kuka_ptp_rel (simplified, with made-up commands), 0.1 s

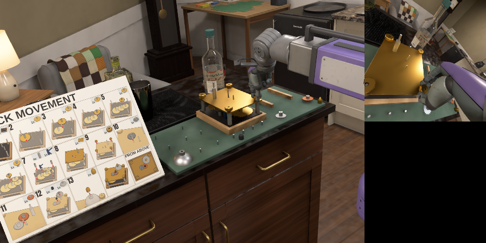R joints -24 95 53 -22 -64 38, 647 214 100, 0 0 -100, 99 -17 0, 17, tips 16 32 121, 23 62 123, 6 65 122, -8 31 76, -18 31 68. Torso joints 710. Base. Camera -411 626 599, 88 -13 -45, -21 -97 -12

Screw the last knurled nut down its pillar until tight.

PTP_REL {A1 -0.79, A2 -0.09, A3 10.4, A4 -2.33, A5 -3.92, A6 6.85}
GRIP(0.9)
SET_thumb({thumb_x 0.4, thumb_y 1.3, thumb_z -0.5})
SET_index({index_x 0.0, index_y -1.1, index_z -0.1})
SET_middle({middle_x 0.0, middle_y -1.1, middle_z -1.0})
SET_ring({ring_x 0.1, ring_y -0.6, ring_z -2.4})
SET_little({little_x 0.3, little_y -0.4, little_z -1.8})
